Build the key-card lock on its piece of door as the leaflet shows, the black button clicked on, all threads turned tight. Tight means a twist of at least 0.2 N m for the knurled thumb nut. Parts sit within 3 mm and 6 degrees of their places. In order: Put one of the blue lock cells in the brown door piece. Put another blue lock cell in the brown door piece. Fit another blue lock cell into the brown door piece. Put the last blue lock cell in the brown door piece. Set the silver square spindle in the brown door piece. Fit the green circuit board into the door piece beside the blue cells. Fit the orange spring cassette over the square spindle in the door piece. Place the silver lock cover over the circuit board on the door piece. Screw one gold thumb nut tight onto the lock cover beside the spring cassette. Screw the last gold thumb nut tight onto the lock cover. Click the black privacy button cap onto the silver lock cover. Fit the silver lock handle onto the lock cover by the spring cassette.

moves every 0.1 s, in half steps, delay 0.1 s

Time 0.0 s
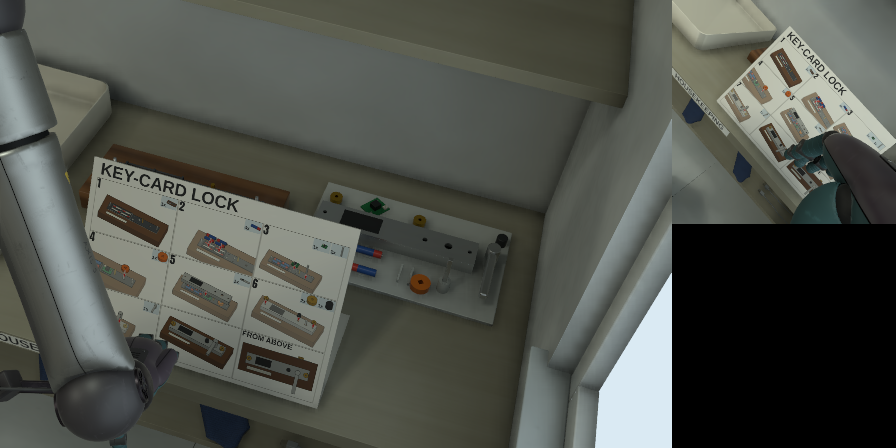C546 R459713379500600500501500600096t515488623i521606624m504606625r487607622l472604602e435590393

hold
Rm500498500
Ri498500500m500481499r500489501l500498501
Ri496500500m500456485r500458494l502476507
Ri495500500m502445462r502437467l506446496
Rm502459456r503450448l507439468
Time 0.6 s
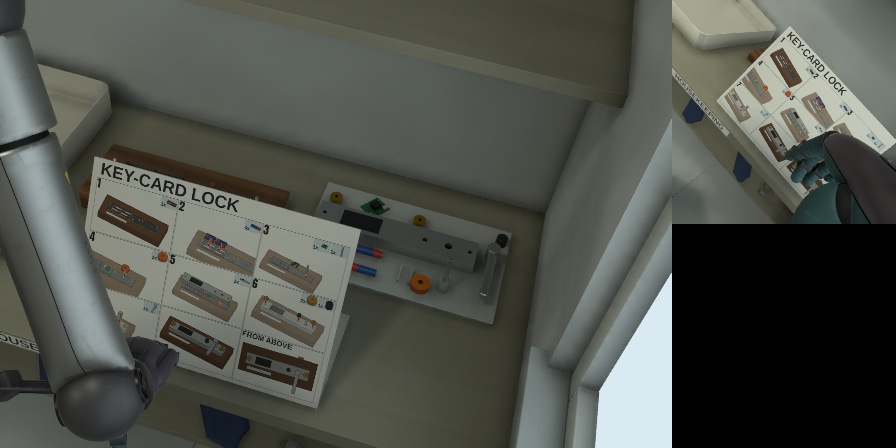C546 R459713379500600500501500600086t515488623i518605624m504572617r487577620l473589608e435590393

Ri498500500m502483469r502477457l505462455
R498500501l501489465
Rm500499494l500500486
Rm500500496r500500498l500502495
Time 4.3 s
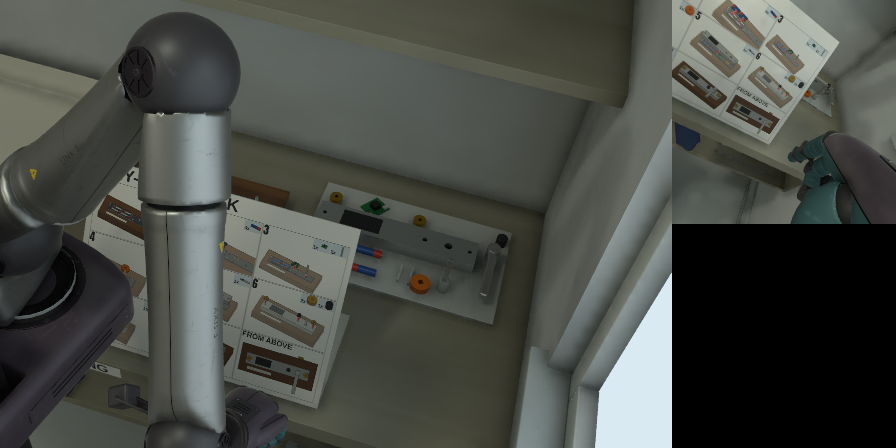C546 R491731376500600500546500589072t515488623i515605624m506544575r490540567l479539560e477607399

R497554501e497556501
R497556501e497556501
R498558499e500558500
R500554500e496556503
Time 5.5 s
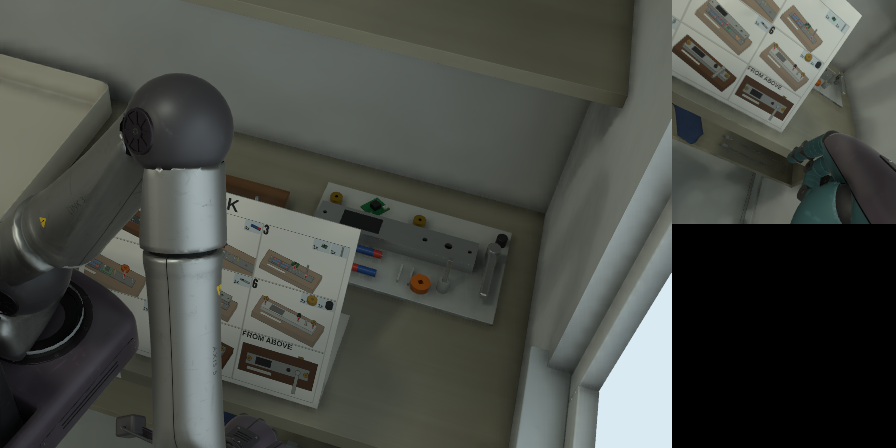C546 R492747377500600500548500587068t515490624i515603625m506544575r490540567l479539560e475623400

R576488561500564500500t500513500i500487500
R587486570500574500500t500512500i500489500
R593484575500578500500t500511501i500489501m500500499r500500499l500500499
R599482583498580499500t500505500i500496500l500499500
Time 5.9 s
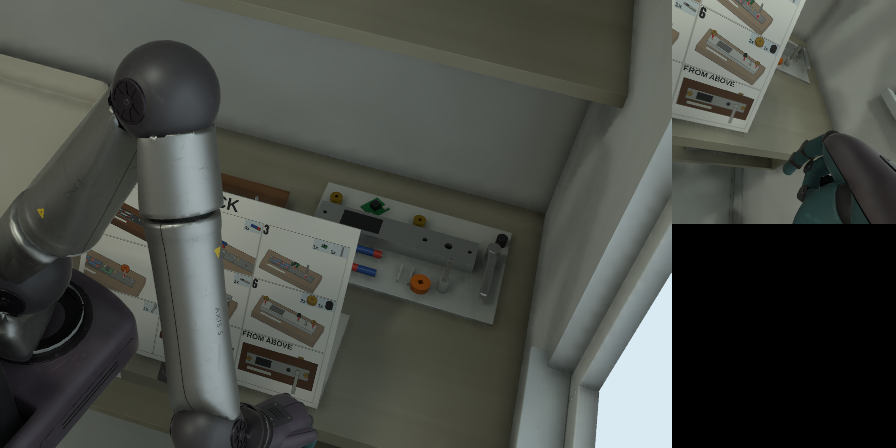C546 R504745386499600500574500567043t515507624i516586625m506544575r490540567l479539560e471620407

R602480589498580499500t500512499i500488499m500500498r500500499l500500499
R603478599499578497500t500500499i500501500m500499500l500500501
R601476607501574498500t500498500m500500501
R599474615501568498500m500500501r500500501
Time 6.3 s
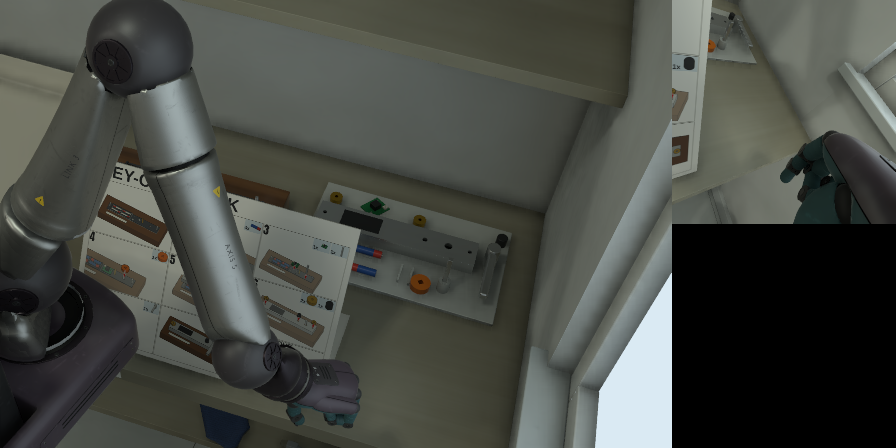C546 R520742399500600500595501531032t515514624i515579625m506543574r490540566l479539559e464616418

R596470620500560500500
R592470625500550500500
R588468627498542499500
R585468628499536497500
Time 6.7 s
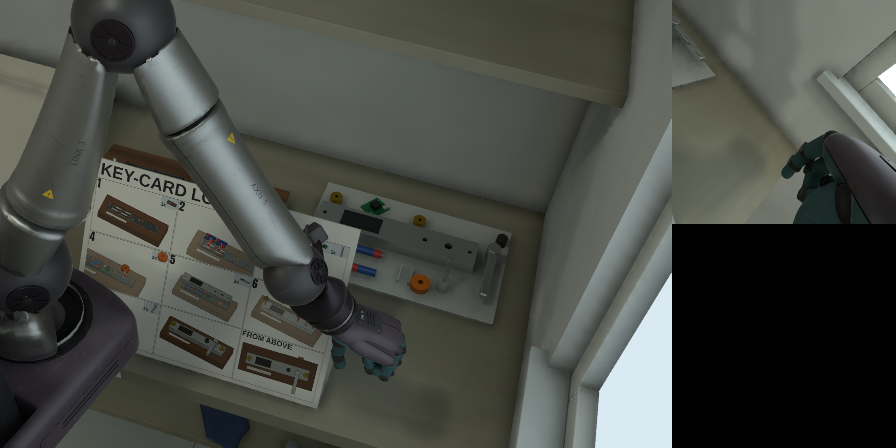C546 R535738418499600500600501500037t515511625i516583626m506544574r490540566l479539560e459614426

R583468629499532497500
R579468627501530498500
R573470621500528500500
R562474604500524500500
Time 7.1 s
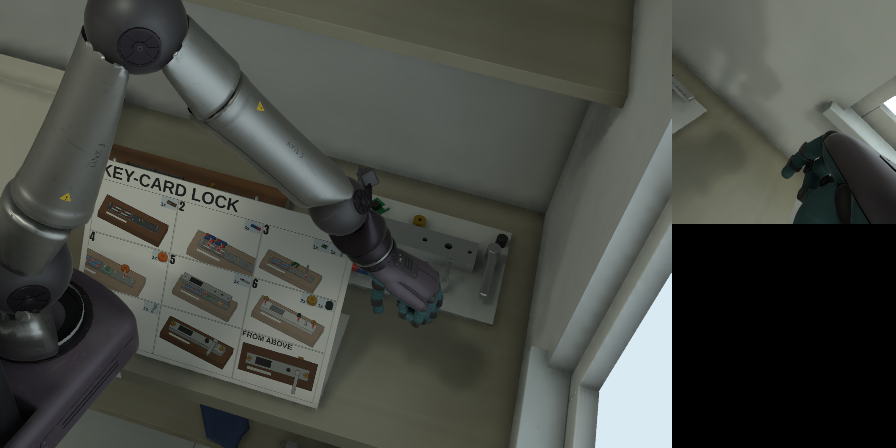C546 R548733437500600500598500482037t515511625i516583626m506544574r490540566l479539560e461616428

R549480581500518500500
R531486553500512500500
hold
hold
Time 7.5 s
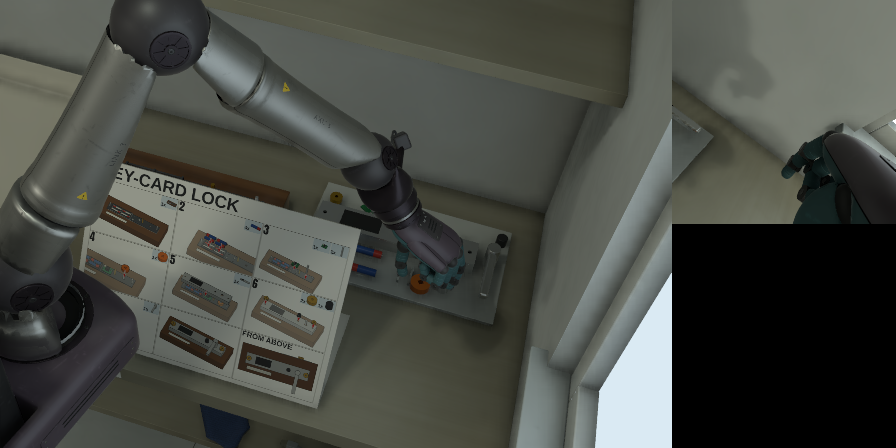C546 R556731450499600500596500473037t515511625i516583626m506544574r490540566l479539560e466619433

hold
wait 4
R498498495
hold
hold
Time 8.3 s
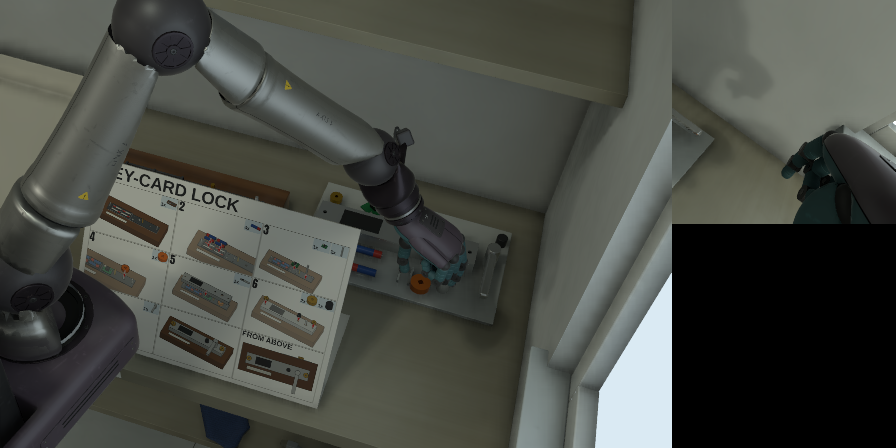C546 R556730451500600500596500472037t515511625i516583626m506544574r490540566l479539560e466620434

hold
hold
R495506522
R492514548
R487526584
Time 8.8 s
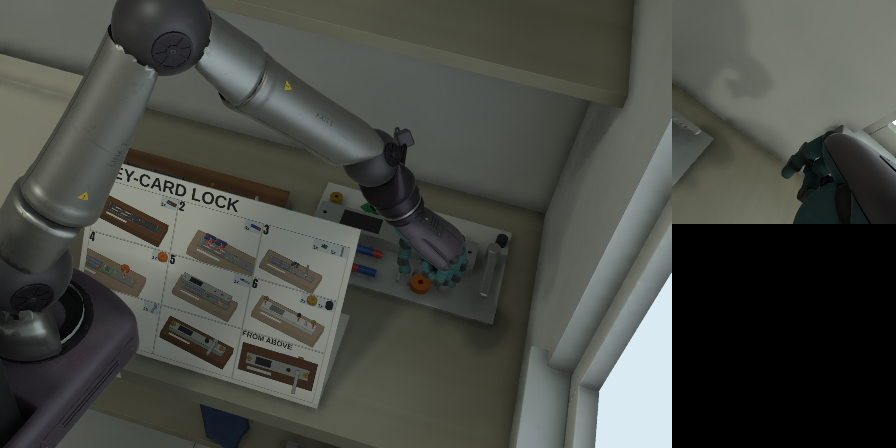C546 R556730451500600500596500472037t515511625i516583626m506544574r490540566l479539560e466620434

R482536609
R475548623501500498500e511538572
R467558625
R456570615
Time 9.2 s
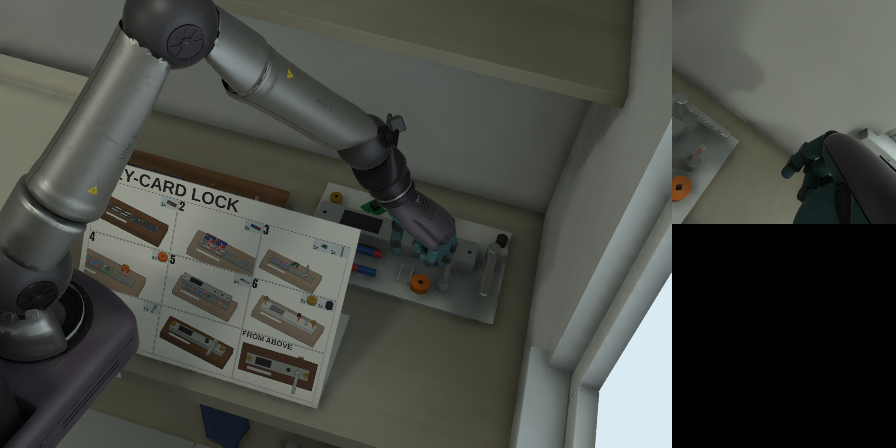C546 R554735465500600500596500472037t515511625i516583626m506544574r490540566l479539560e468624443

R447580603
R436592586
R431600569500502500500
R436602552
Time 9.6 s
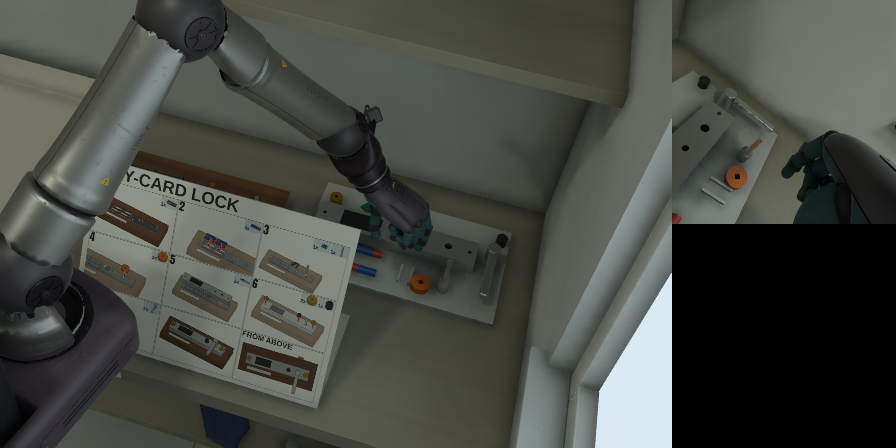C546 R547747483500600500596500472037t515511625i516583626m506544574r490540566l479539560e468631455

R450598534
R469582520e497552555
R484564509e503544540
R494540503e506528523
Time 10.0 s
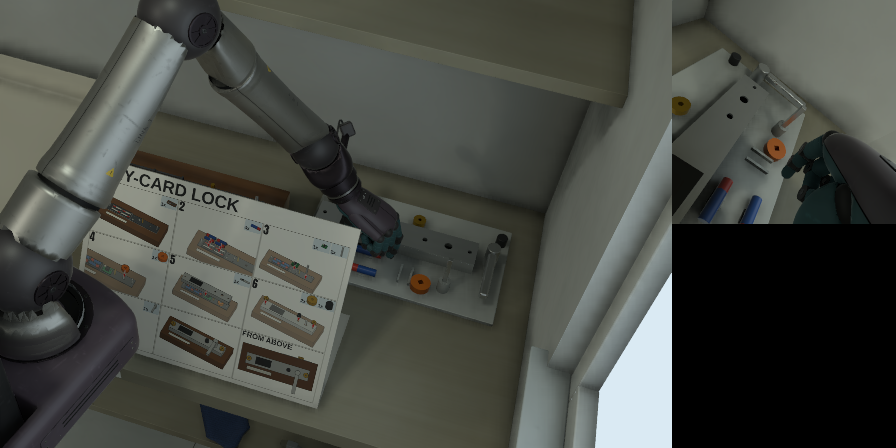C546 R538763490500600500596500471037t515511625i516583626m506544574r490540566l479539560e465640468

Re503516511
hold
hold
R499498497
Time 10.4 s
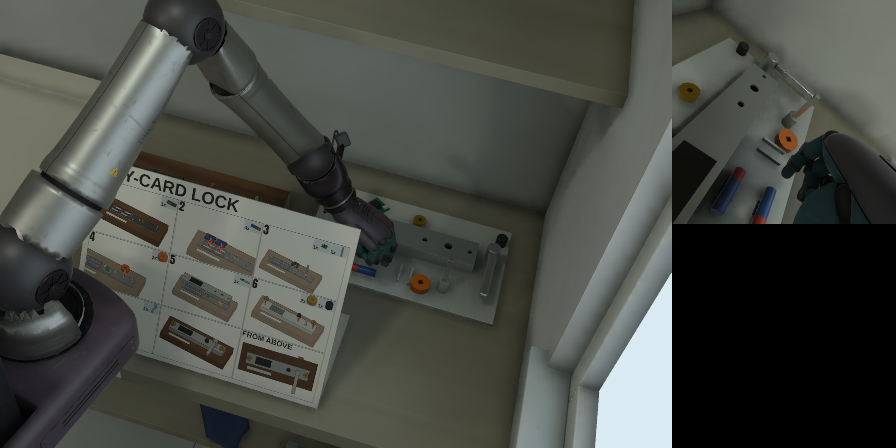C546 R537768490500600500596500471037t515511625i516583626m506544574r490540566l479539560e466644471

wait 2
R502500508
R506500519
R509502534
R512504545
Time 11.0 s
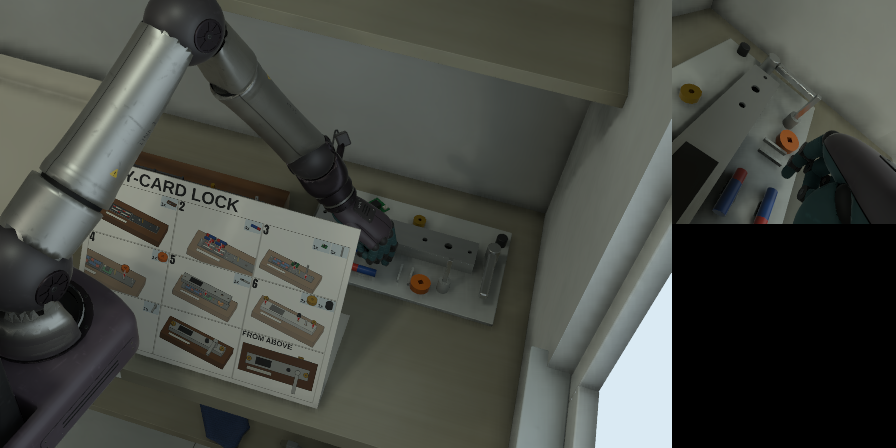C546 R538768491500600500596500471037t515511625i516583626m506544574r490540566l479539560e466644471

R512512550
R510522544
R509530530
R505534516
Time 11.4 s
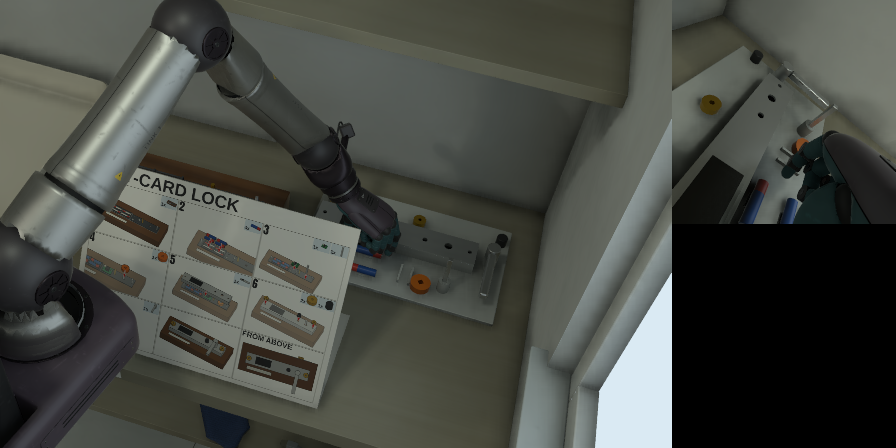C546 R540769499500600500596500471037t515511625i516583626m506544574r490540566l479539560e468648472

R502528505
R499522502
hold
hold
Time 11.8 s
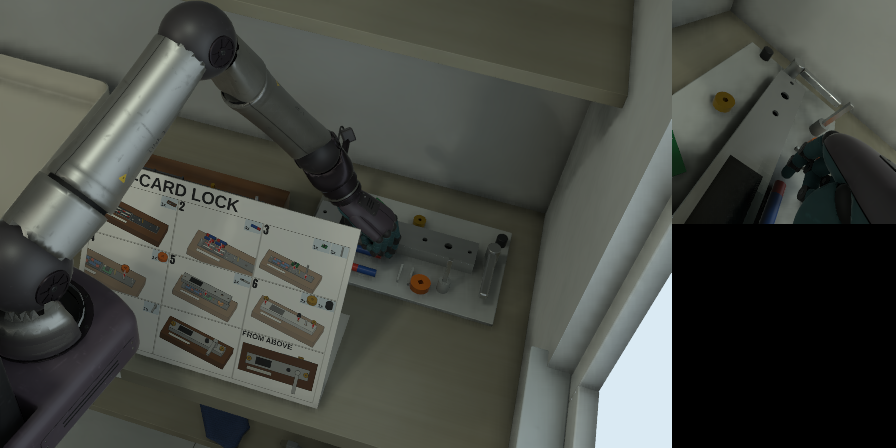C546 R540774501500600500596500471037t515511625i516583626m506544574r490540566l479539560e469652474

hold
hold
Rt500506500i500496500
hold
Rt500506500i500496500
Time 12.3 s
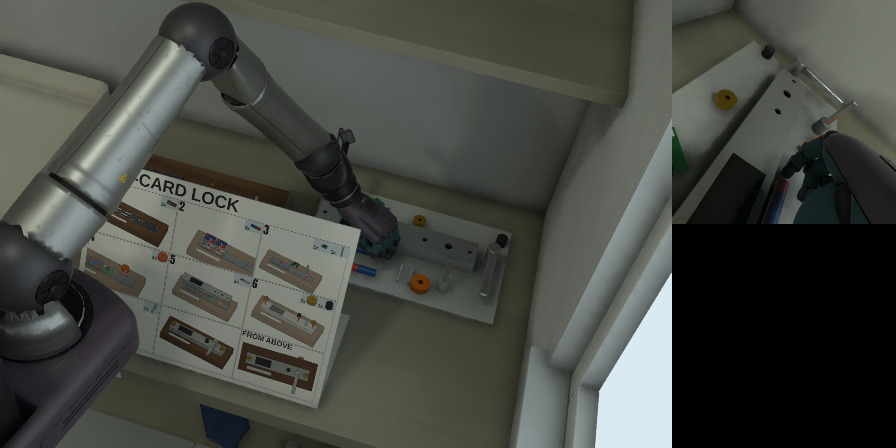C546 R540775501500600500596500471036t515512625i516582626m506544574r490540566l479539560e469653475

Rt500504500i500495500
Rt500499500i500499500
Rt500503499i500496499m500500499r500500499l500500499
Rt500508499i500492499m500500497r500500497l500500497
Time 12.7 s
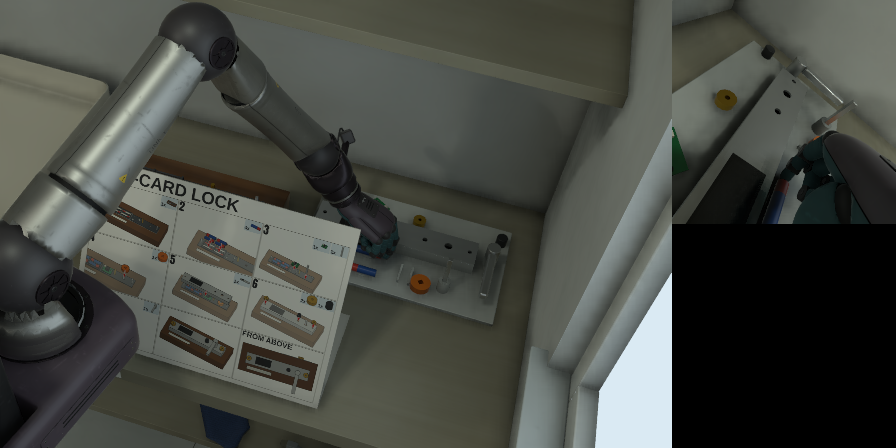C546 R540775501500600500596500471030t515516625i515578626m506544574r490540566l479539560e469653475

Rt501512498i501489498l501500497
Rm500500497r500500497
Rt501512498i501488498m500500497r500500497l501501497
Rm500500497
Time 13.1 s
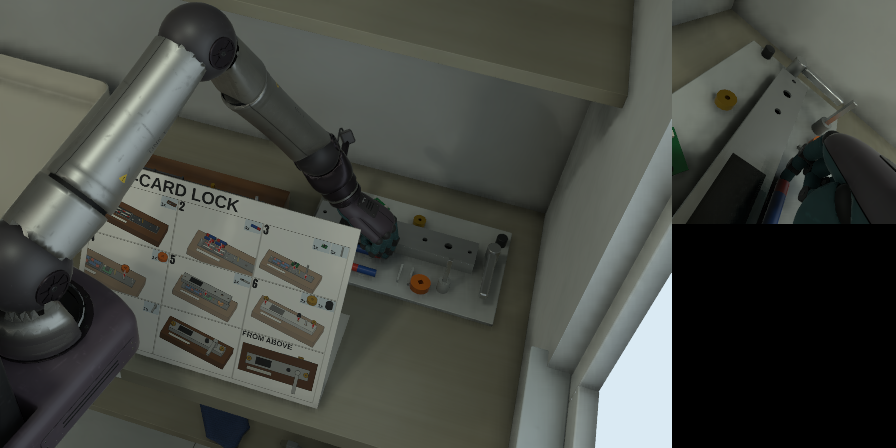C546 R540775501500600500596500471028t515517624i515577625m506544571r490540563l479539557e469653475

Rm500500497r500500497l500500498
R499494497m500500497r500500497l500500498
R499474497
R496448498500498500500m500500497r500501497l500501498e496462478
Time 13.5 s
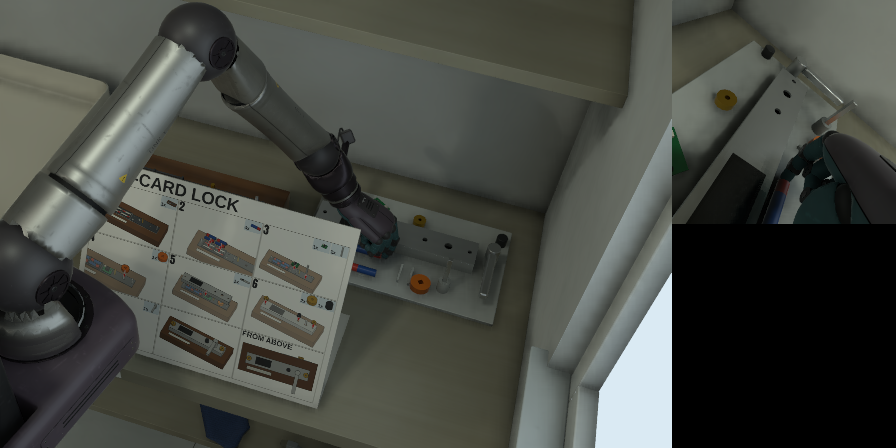C546 R540775501500600500596500471028t515517624i515577625m506544567r490540560l479540554e469653475

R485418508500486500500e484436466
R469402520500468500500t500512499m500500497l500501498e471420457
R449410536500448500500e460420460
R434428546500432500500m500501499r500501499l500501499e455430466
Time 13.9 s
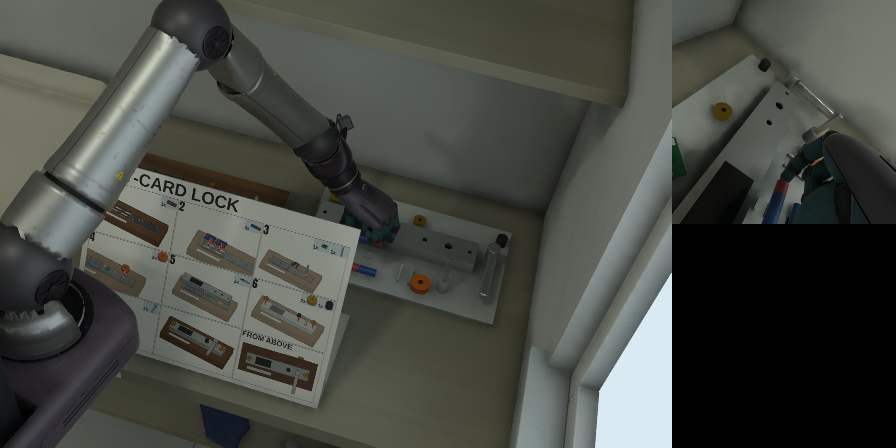C546 R539765502500600500597500477028t515517624i515577625m506544564r490541557l478541552e467645471

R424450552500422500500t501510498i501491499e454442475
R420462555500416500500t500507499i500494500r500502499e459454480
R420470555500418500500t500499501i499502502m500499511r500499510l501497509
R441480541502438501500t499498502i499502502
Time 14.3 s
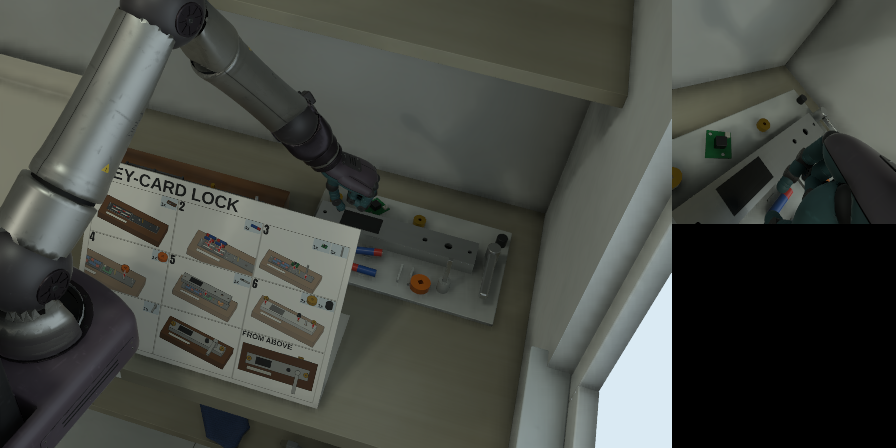C546 R528756510500600500599500515008t516531622i516563624m506545563r490542556l478542551e460635466

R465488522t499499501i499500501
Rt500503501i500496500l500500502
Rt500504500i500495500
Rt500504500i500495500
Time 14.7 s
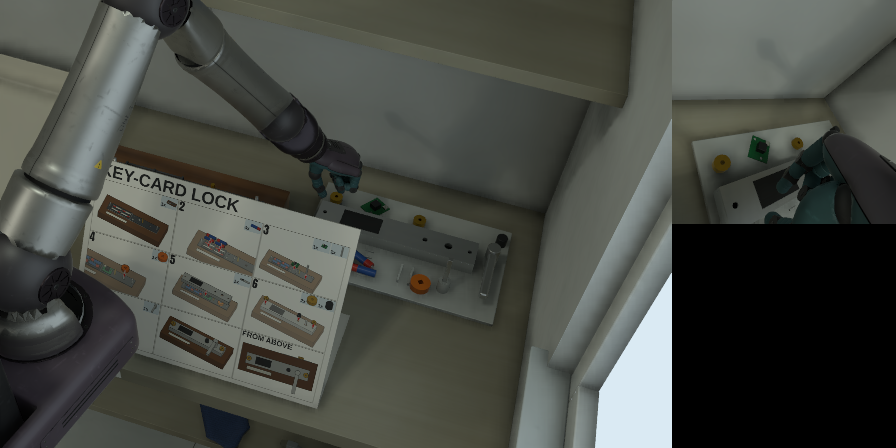C546 R521753515500600500592500540008t515530624i515564625m506543574r490540566l479539560e457632465

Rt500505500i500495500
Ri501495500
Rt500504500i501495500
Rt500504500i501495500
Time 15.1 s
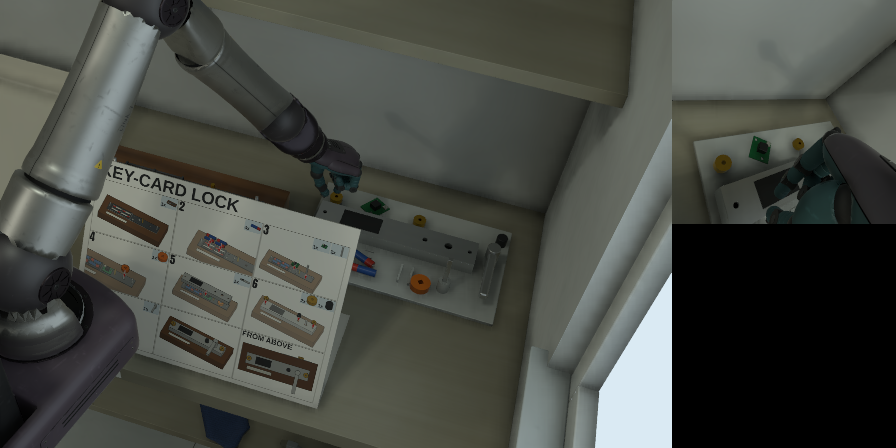C546 R521753515500600500591500541000t515536624i516558626m506544574r490540566l479539560e457631465

Rt500504500i501495500
R502500496500502500500t500492500i499504500
R509502491500510500500t500479500i498522500
R520506484500522500500t500472500i498529500
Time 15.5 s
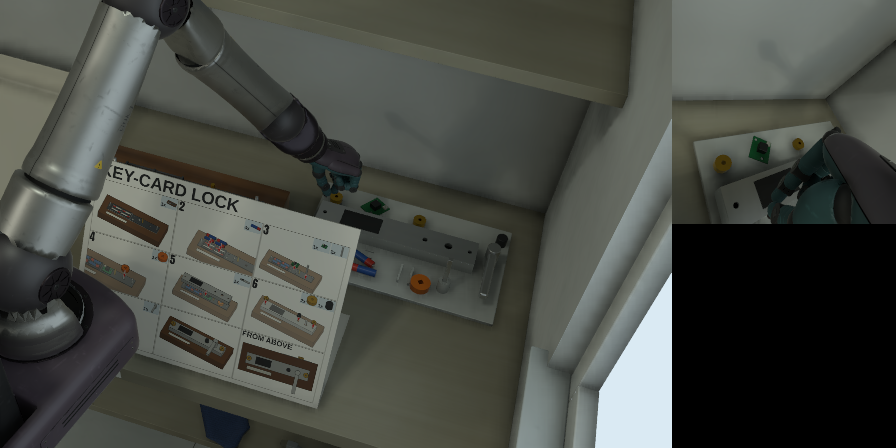C546 R521753515500600500591500540000t515538625i517554626m506544574r490540566l479539560e457631465

R533510472500536500500
R544514465500548500500i500511499
R551516460500556500500
R555516457500560500500
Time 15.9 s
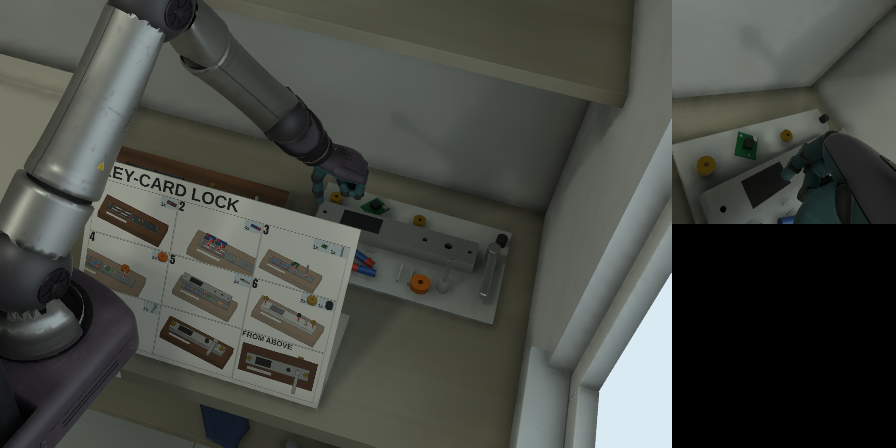C546 R525754512500600500597500526037t515511625i515582626m506544574r490540566l479539560e458633465

R556518455500560500500i500501500
R555520457500558500500
R551526460498556499500e536540513
R544532465498550499500
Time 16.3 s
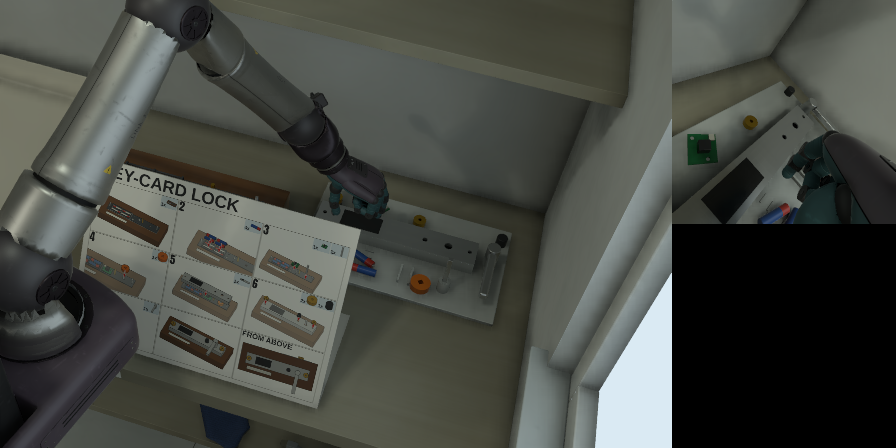C546 R534757506500600500600500494039t515510625i515583625m506544574r490540566l479539560e463638467

R530536473498536499500
R517536484500520500500
R509526491
R503514495
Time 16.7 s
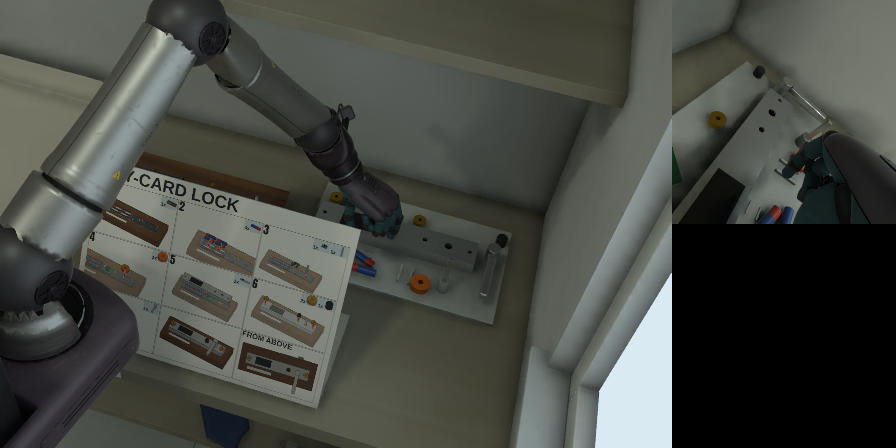C546 R540763501500600500596500473039t515510625i515583625m506544574r490540566l479539560e467644470

hold
hold
R498500499500502500500
R497502496500508500500
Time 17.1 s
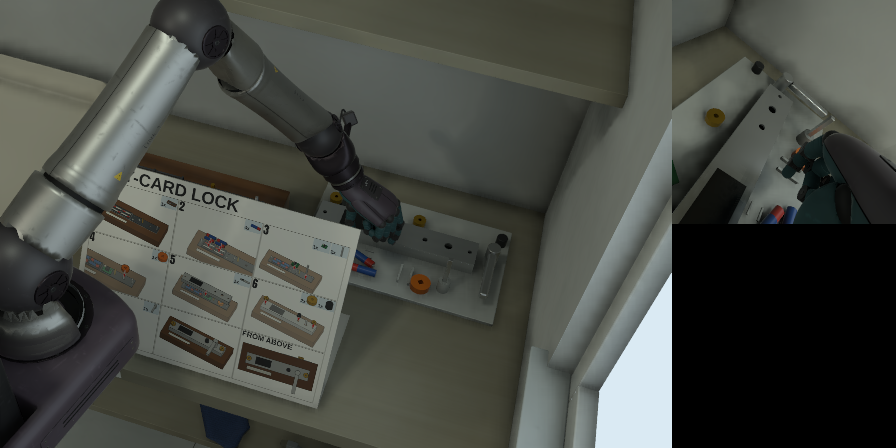C546 R540765501500600500596500471039t515510625i515583625m506544574r490540566l479539560e468645470

R494504494500516500500
R492510489500526500500
R489512487500536500500
R488516484500542500500
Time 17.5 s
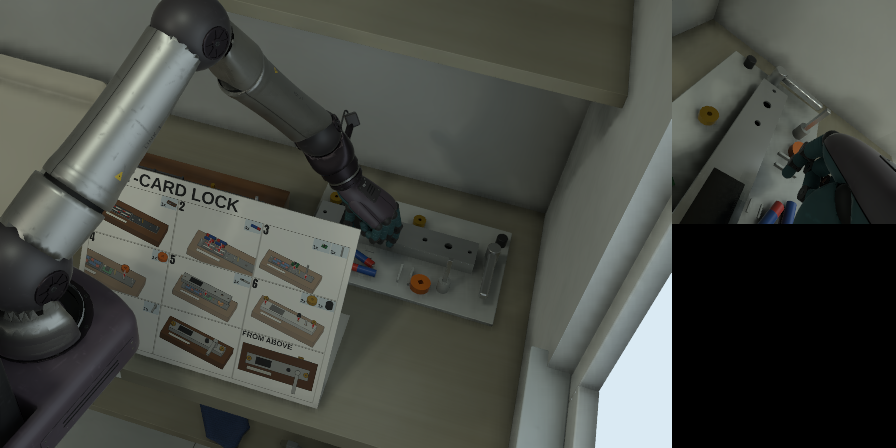C546 R539766500500600500593500463039t515510625i515583625m506544574r490540566l479539560e468646471

R487520486500544500500
R487528486500540500500
R489536487500536500500
R492538489500524500500
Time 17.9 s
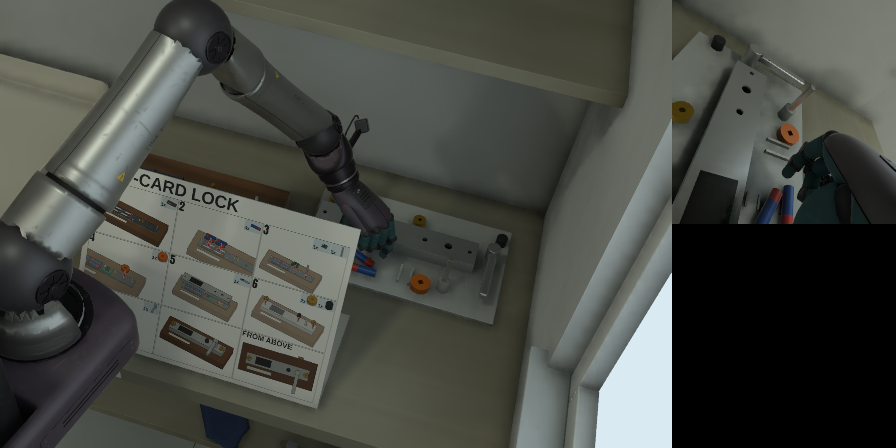C546 R538769498500600500582500443039t515510625i515583625m506544574r490540566l479539560e468650474

R497536494
R497528496
R499518497
R499510497
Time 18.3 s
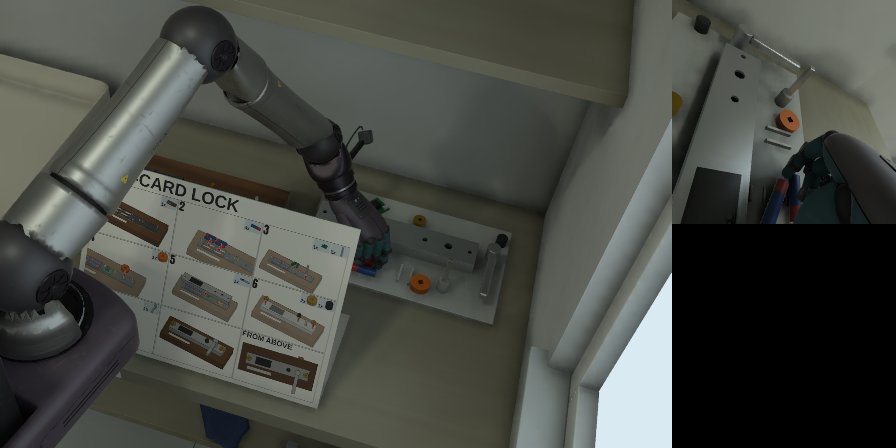C546 R537775497500600500577500437039t515510625i515583625m506544574r490540566l479539560e469655476

hold
hold
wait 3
Rt500505500i500495500
hold
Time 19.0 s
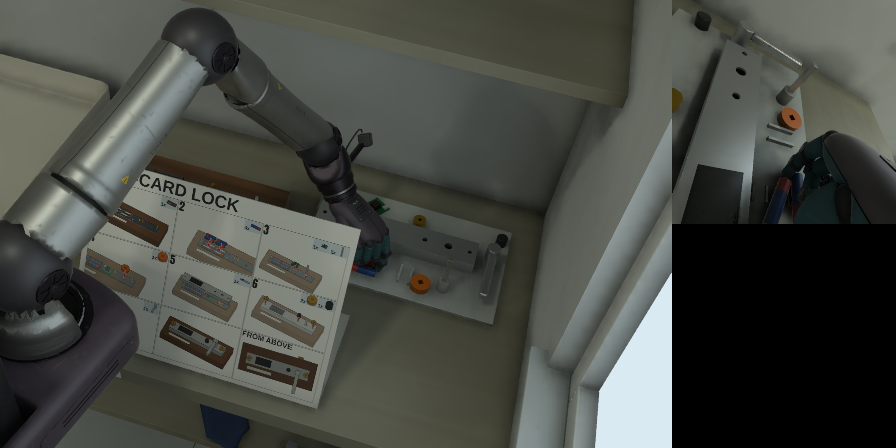C546 R537776497500600500577500437038t515510625i515583625m506544574r490540566l479539560e470656477

Ri500495500
Rt500504500i500495500
Ri500495500
Rt500499500i500499500
Rt500504499i500495499r500500499l500500499
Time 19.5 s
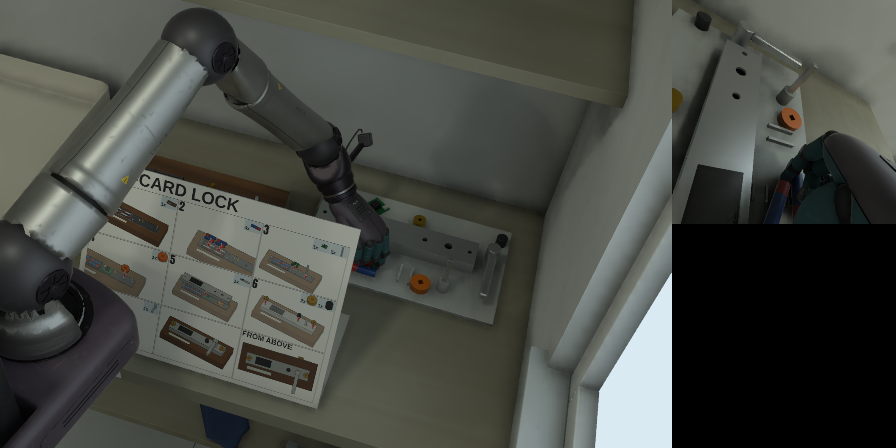C546 R537776497500600500577500437031t515515625i515577626m506544574r490540566l479539560e470656477

Rt501509499i501491499m500500497r500500497l501500497
Rt501512498i501489498
Rm500500497r500500497l501501497
Rt500513498i501488498m500500497r500500497l501500497
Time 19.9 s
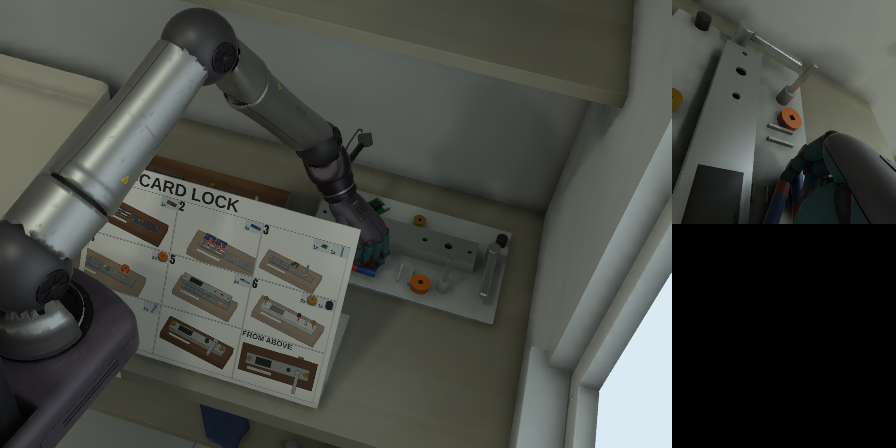C546 R537776497500600500577500437029t515515624i515576625m506544571r490540564l479539557e470656477

Rm500500497
Rt500512499m500500497r500500497l500500498
Rm500500497l500500498
R498484499m500500497r499500497l500500498e504492493
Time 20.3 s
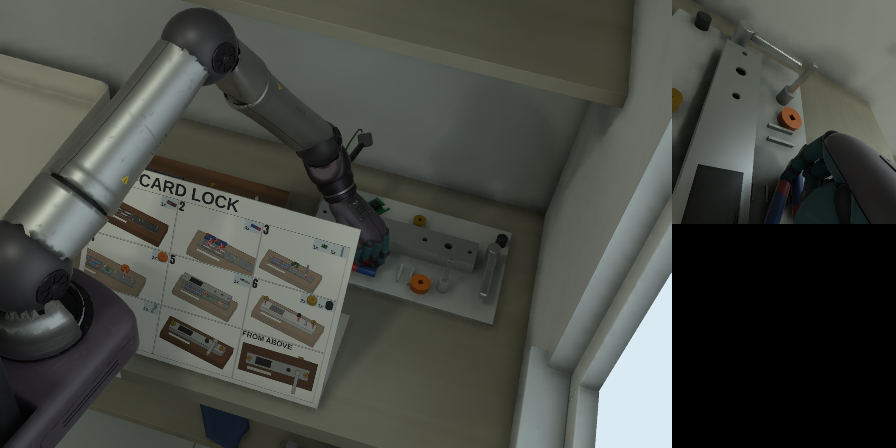C546 R537776497500600500577500437029t515516624i515576625m506544568r491540560l479539554e470656477

R498460499e500474484
R494432503500490500500m500500497r500501498l500501499
R484414509500472500500
R471416521500450500500
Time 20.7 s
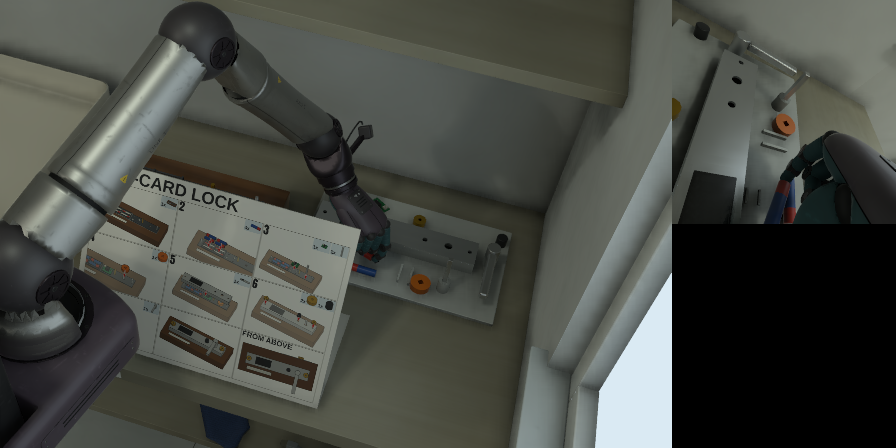C546 R537770497500600500579500438029t515516624i515576625m506544564r490541558l479540552e469653475

R459434530500432500500m500501499r499501499l500501499
R453456536500422500500
R450474539500416500500e460450481
R450482539500412500500r500501499l500501499e466458484
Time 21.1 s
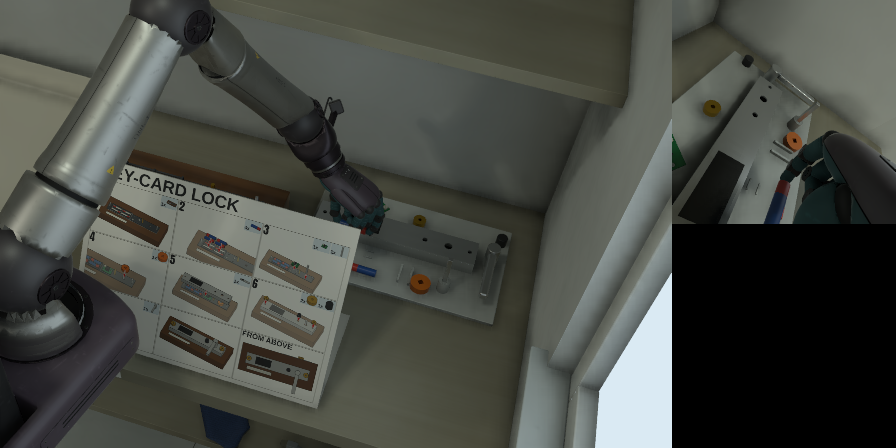C546 R531760502500600500595500469029t515516624i515576625m506545563r490542557l478541551e462641471

R448486538500412500500e465466488
R448490538500412500500e461474497
R449490540502412501500
R451494535502418501500e412510550
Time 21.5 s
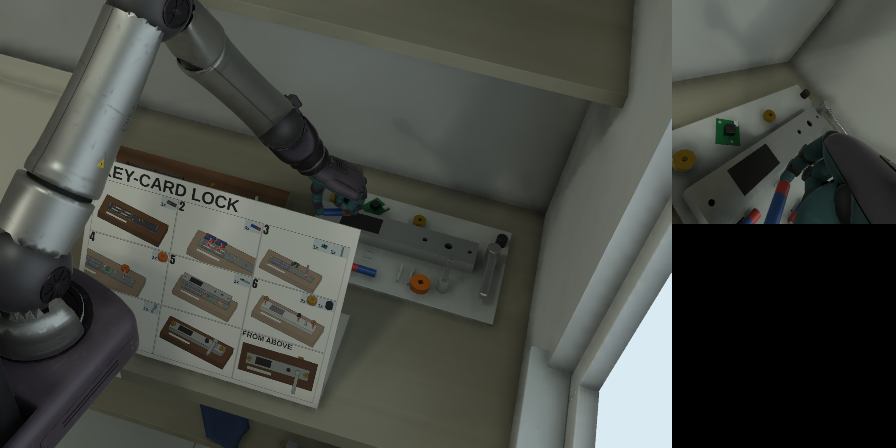C546 R523758508501600499599500516029t515516624i515576625m506545563r490542556l478542551e457635469

R457494529501430503500e388530573
R462494525500440500500
R466488525500446500500
R465488527502438501500
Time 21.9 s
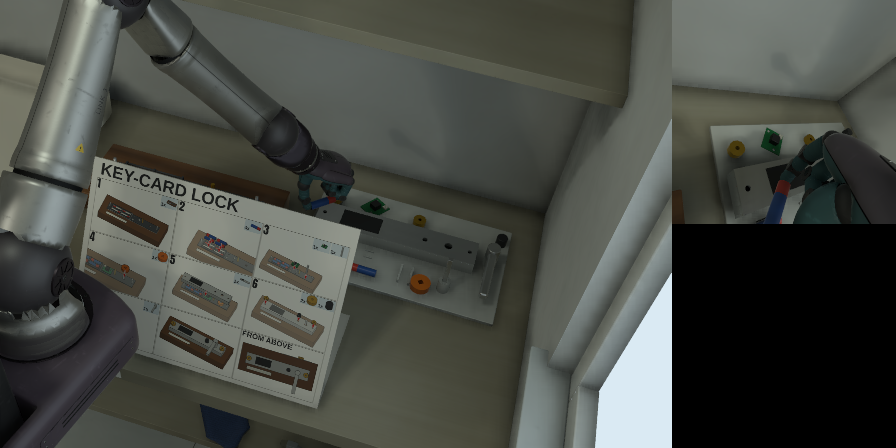C546 R517757513500600499586500551029t515516624i515576625m506545563r490542556l478542551e443637477

R461490531502428501500
R456490535502418501500e501510507
R451490537501414498500
R448490538501412498500
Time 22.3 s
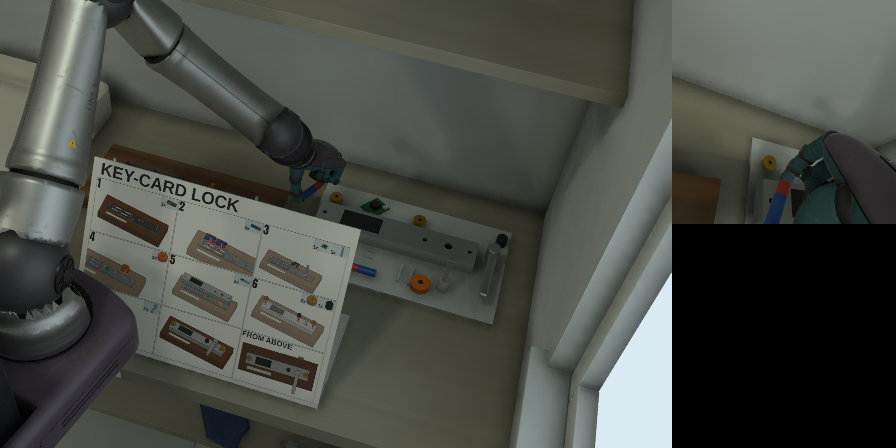C546 R511756519500600500560500580029t515516624i515576625m506545563r490542556l478542551e438640480

R446490537502412501500
R443490535502412501500
R440490531501412503500
R432490529500412500500
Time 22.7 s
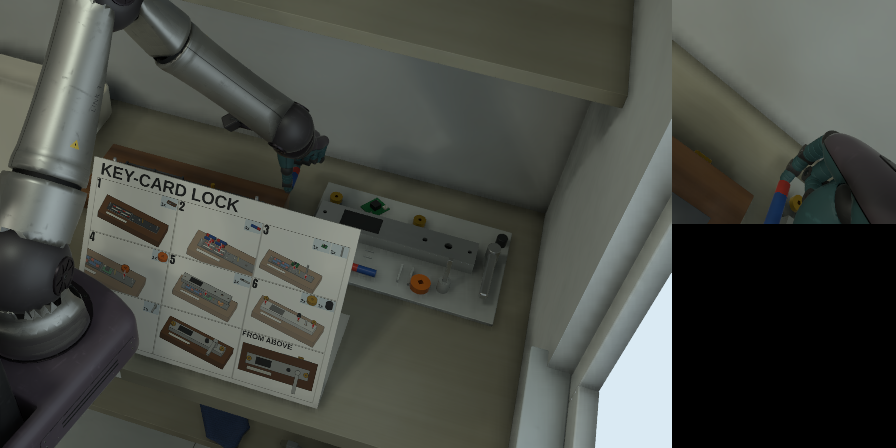C546 R502754525501600500517500599029t515516624i515576625m506545563r490542556l478542551e440641480

R425488525500412500500
R412486520500412500500
R400484517501412503500
R383482510501412503500
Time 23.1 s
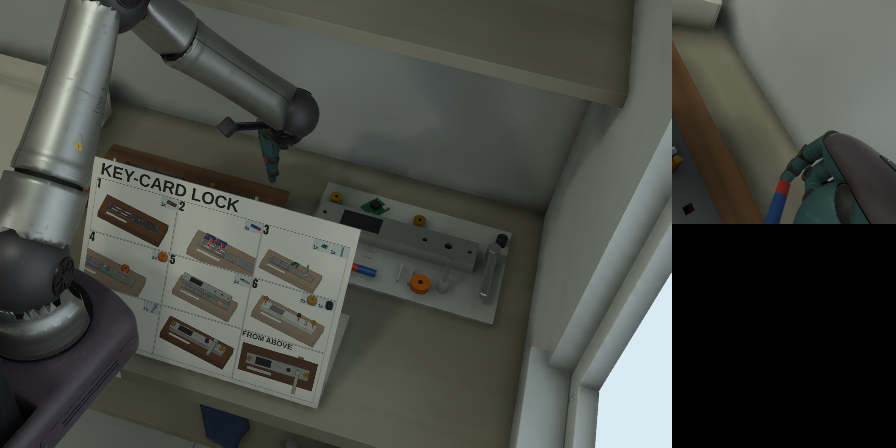C546 R490753529501600500470500595029t515516624i515576625m506545563r490542556l478542551e442641480

R371482503499412502500
R362480498499412502500
R357480495500412500500
R356486497500412500500
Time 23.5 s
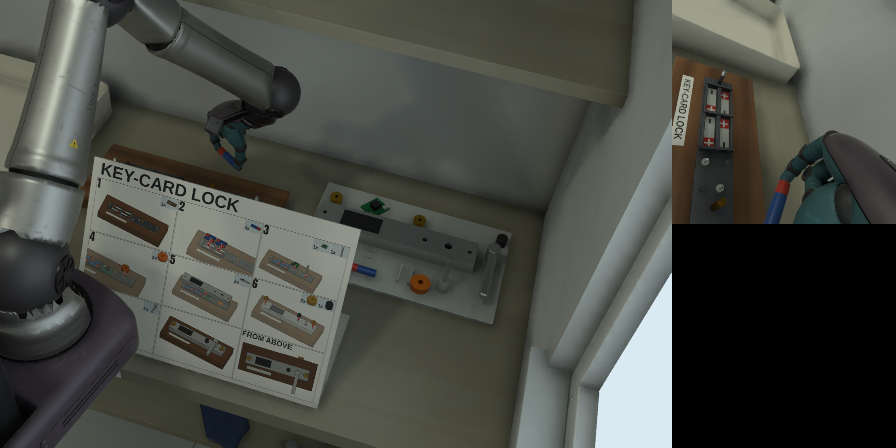C546 R471750530500600500430500571029t515516624i515576625m506545563r490542556l478542551e437640480

R360494495500414500500
R384522496499430502500
R418548497499450502500
R454562496499472502500
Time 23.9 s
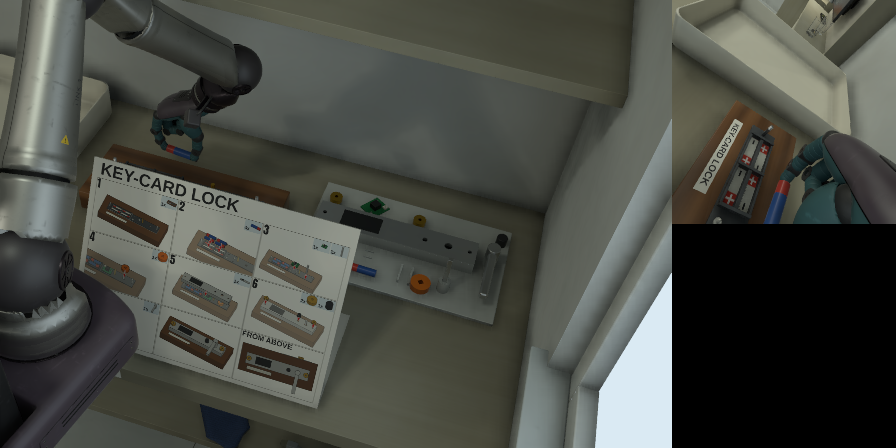C546 R450750530501600500406501535029t515516624i515576625m506545563r490542556l478542551e429639480

R479558498
R493538496
hold
hold
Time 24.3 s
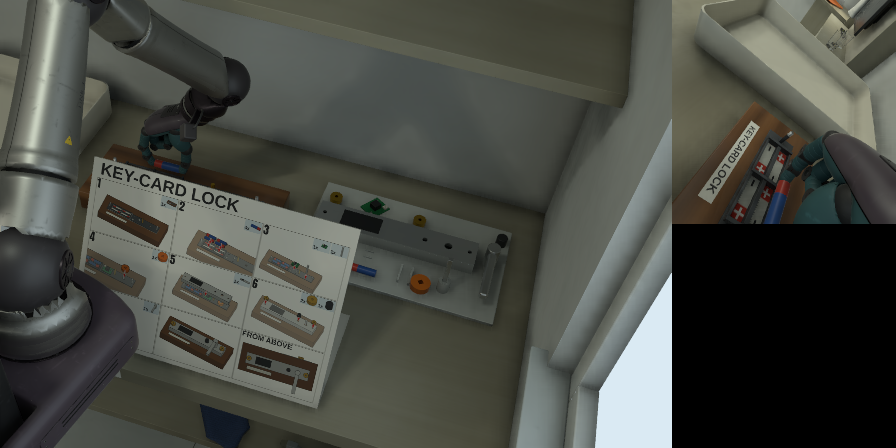C546 R446759530500600500404500527029t515516624i515576625m506545563r490542556l478542551e428644485

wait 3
R501498498500498500500
R503498499
hold
hold
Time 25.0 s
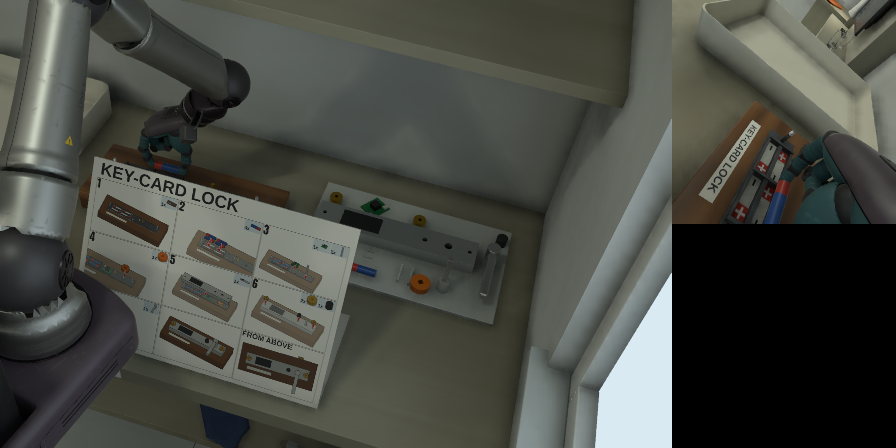C546 R446759530500600500403500526029t515516624i515576625m506545563r490542556l478542551e428645485

Rt501513498r500501500
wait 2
R500502496
R498504495500502500500
R498510492
